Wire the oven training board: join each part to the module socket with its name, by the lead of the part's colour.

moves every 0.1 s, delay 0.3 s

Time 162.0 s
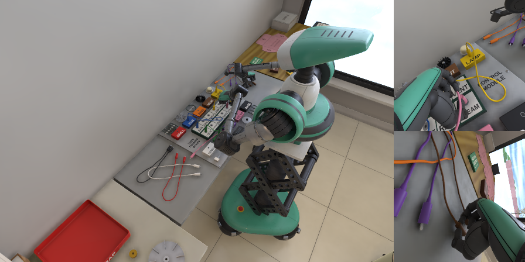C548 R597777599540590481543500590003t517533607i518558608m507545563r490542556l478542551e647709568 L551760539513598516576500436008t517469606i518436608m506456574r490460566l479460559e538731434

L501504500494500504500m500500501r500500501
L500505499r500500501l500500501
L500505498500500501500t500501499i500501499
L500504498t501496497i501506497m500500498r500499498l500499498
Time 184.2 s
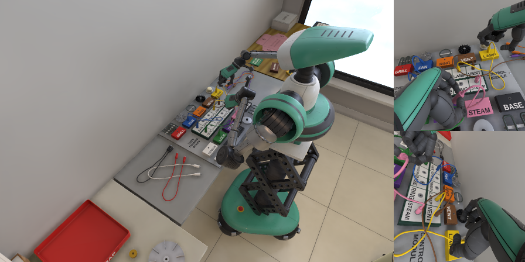C548 R549747561486599500416488447019t516523607i517571608m506543574r490541566l479539560e658701571 L560743519531587537589486457002t518466606i518443608m507455562r490457556l478458551e541736417

R512506521504481506500 L506528508517512499500
R513506523505481506500 L503527503514510499500e500497474
R514507525505481506500 L501524500509506499500e501497482
R514508526505481506500 L499518499505503500500e502499490
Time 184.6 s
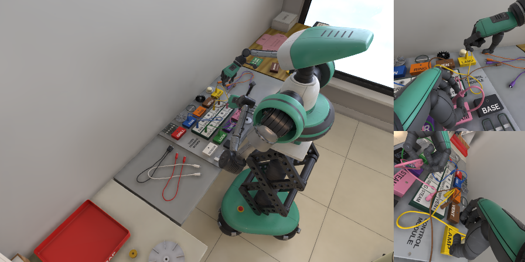C548 R552749567478598500432485428019t516523607i517571608m506543574r490541566l479539560e658701570 L565750528539578550582495443002t518466606i518443608m507455562r490457556l478458551e543737410

R514507528506481506500
R514508528506481506500
R514507527506482506500 L499500500
R513507526506482506500
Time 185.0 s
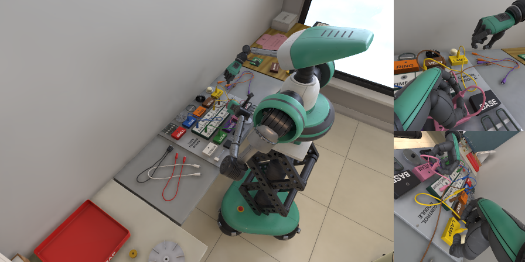C548 R558751577470595499454485412019t516523607i517571608m506543574r490541566l479539560e657702570 L566759529545570556576503435002t518466606i518443608m507455562r490457556l478458551e543736403

R512506525507482506500
R511506522507481506500
R510507520507482506500
R509511518508482506500
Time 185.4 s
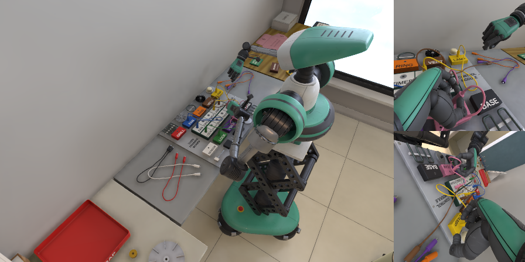C548 R563754588461592498480489403019t516523607i517571608m506543574r490541566l479539560e653704570 L566760529545570556576504435002t518466606i518443608m507455562r490457556l478458551e543736403

R507517515508482506500
R506522512508482506500
R504526509507482505500e484501499
R503527506506486504500
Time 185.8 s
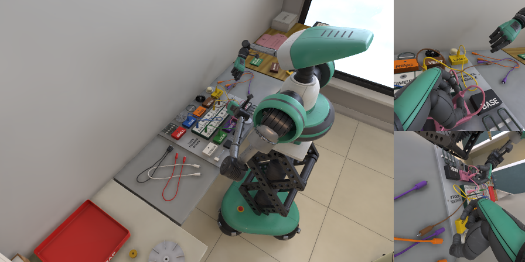C548 R567757596454589496506499400019t516523607i517571608m506543574r490541566l479539560e647704571 L566760529545570556576504435002t518466606i518443608m507455562r490457556l478458551e543736403

R501522503504492502500
R501515501502497501500
hold
hold
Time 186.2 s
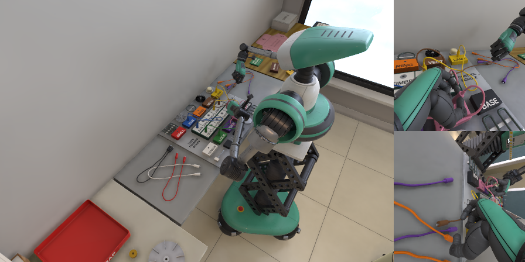C548 R569768600448585493530510405019t516523607i517571608m506543574r490541566l479539560e640706570 L566760529545570556576504435002t518466606i518443608m507455562r490457556l478458551e543736403

R500500500
hold
hold
hold
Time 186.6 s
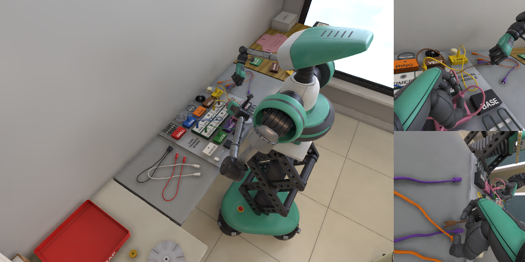C548 R569771600448585493531511406019t516523607i517571608m506543574r490541566l479539560e639706570 L566760529545570556576504435002t518466606i518443608m507455562r490457556l478458551e543736403

L501499499
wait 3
L501504497
L502508494
L502510495
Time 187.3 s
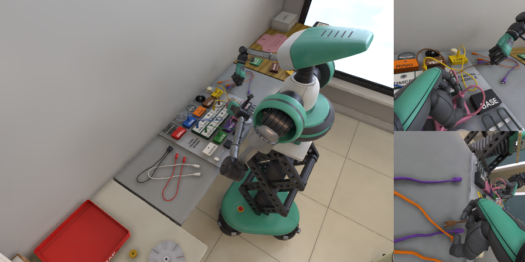C548 R569771600448585493531511406019t516523607i517571608m506543574r490541566l479539560e639706570 L566760529545570556576504435002t518466606i518443608m507455562r490457556l478458551e543736402

L500509498
L499507501
L499506503
L499505503
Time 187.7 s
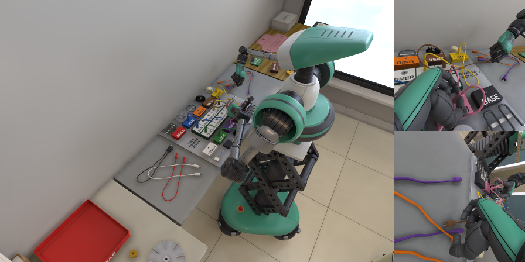C548 R569771600448585493531511406019t516523607i517571608m506543574r490541566l479539560e639706570 L567763527545570556576504435002t518466606i518443608m507455562r490457556l478458551e544737401

L499504501
L499503499t501489494
L498503497
L497502496
